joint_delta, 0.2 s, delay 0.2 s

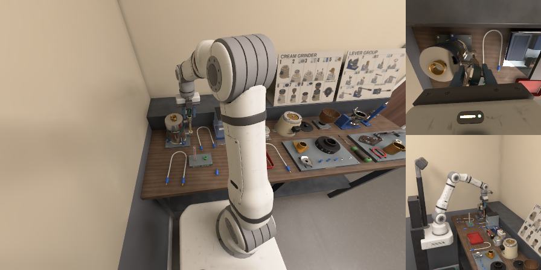R joints -16 22 97 0 61 -170, 567 144 187, 1 1 -100, 10 -100 -1, 41. Torso joints 467. Camera 2 140 656, 66 -8 -75, -12 -99 0

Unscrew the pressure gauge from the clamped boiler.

R500500500500501510518
